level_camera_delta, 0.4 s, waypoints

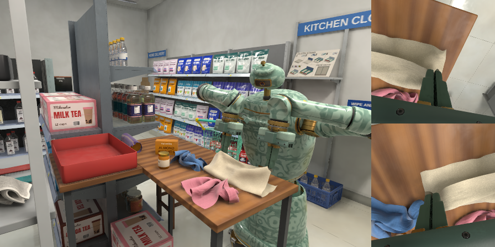R 165 289 886, -14 99 -9, 62 2 -78, 1. L 297 288 729, -14 99 -10, 62 1 -78, 2. Base. Camera 374, 0 20 98, 100 -2 0

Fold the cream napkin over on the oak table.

R514526510506498491499 L515526512506498491502 B500500500
